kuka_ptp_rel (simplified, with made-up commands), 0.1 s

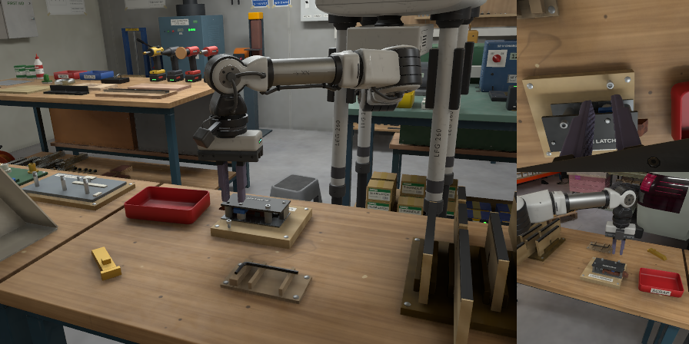R joints -26 107 94 70 73 92 -60, 850 -99 86, 0 1 -100, 28 -96 -1, 20. Torso joints 586. Base. Camera 1494 338 404, -81 -48 -33, -50 87 -4

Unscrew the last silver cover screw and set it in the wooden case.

PTP_REL {A1 -0.77, A2 -0.53, A3 -0.94, A4 0.86, A5 0.48, A6 0.84, A7 12.49}
